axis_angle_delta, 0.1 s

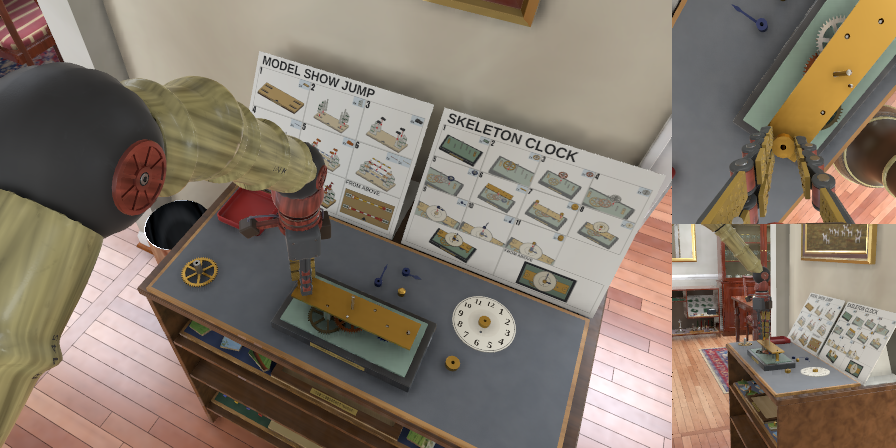R 646 45 113, 1 0 -100, -79 -61 -1, 23. Base. Camera 200 -225 895, 58 27 -77, 44 -90 1

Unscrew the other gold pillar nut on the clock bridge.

position: 0.0 0.1 -0.1; rotation: 0.00 0.00 1.00 30.5; gripper: 1.7
base: 0.0 0.0 0.0
